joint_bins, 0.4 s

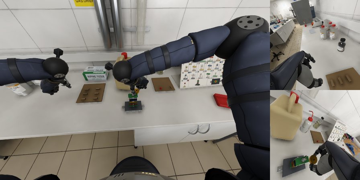R joints 115 10 -109 109 -98 94 -47, 477 -22 186, 0 0 -100, 79 -61 0, 16, tips 15 25 124, 15 66 126, 6 45 62, -10 42 56, -22 42 51. L joints 130 59 -134 119 -112 99 -19, 497 400 201, 39 7 -92, 17 -98 0, 39, tips 15 -9 124, 15 -84 125, 7 -44 74, -10 -40 66, -21 -39 60. Torso joints 680. Base. Camera 130 -2 561, 68 -2 -73, -3 -100 0

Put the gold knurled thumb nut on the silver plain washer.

128 127 129 128 129 129 129 2 128 128 128 128 128 128 128 128 128 128 128 128 128 128 128 128 128 128 128 128 128 128 103 128 128 128 128 128 128 128 128 128 128 128 128 128 128 128 128 128 128 128
